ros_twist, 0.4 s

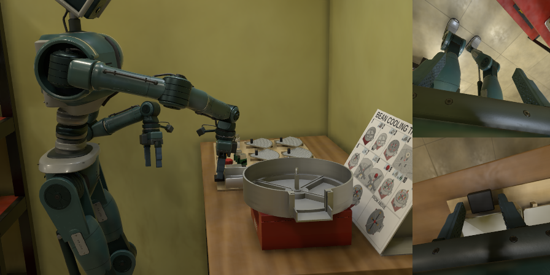R 473 -16 45, -17 -1 -98, 1 100 -1, 54. L 227 156 37, 0 -24 -97, 44 -87 22, 110. Base. Camera 424 -1544 549, 1 97 -24, 100 -2 -5

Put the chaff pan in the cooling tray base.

right_twist: {linear: {x: 0.000, y: 0.001, z: -0.044}, angular: {x: 0.00, y: 0.00, z: 0.00}}
right_gripper: {position: 0.054}
left_twist: {linear: {x: 0.000, y: 0.000, z: 0.000}, angular: {x: 0.00, y: 0.00, z: 0.00}}
left_gripper: {position: 0.110}
cmd_vel: {linear: {x: 0.000, y: 0.000}, angular: {z: 0.000}}
